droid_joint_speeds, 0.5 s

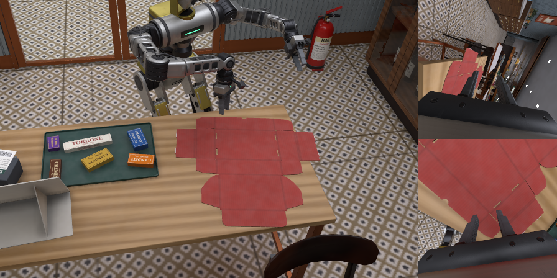R joints 104 20 -102 107 -94 85 60, 426 -49 110, 25 -12 -96, 42 -88 22, 40. L joints -17 62 31 128 71 -45 -84, 462 336 206, 88 -33 -35, 34 -7 94, 40. Torso joints 321. Base. Camera 1503 -979 1377, -55 44 -71, 58 81 5

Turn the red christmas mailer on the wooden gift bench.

[-0.14, -0.01, -0.15, -0.12, -0.30, -0.01, 1.81, 0.64, 0.57, -0.04, -0.95, -0.37, 0.94, 0.06, -2.18, 0.64, -0.002, 0.000, 0.000, 0.000]
